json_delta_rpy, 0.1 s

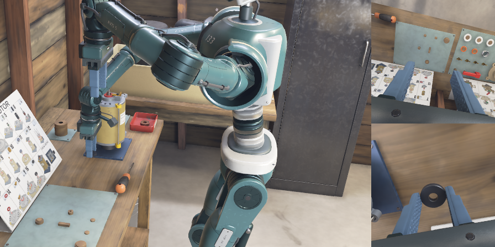R 504 -41 76, 1 -1 -100, 0 100 -1, 37. L 385 292 458, 1 0 -100, 2 100 0, 55. Base. Camera 78 1403 921, 6 -90 -43, -99 -10 7

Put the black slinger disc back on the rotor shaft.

{"right": {"position": {"x": 0.0, "y": 0.3, "z": 22.5}, "grip": 0.24}}
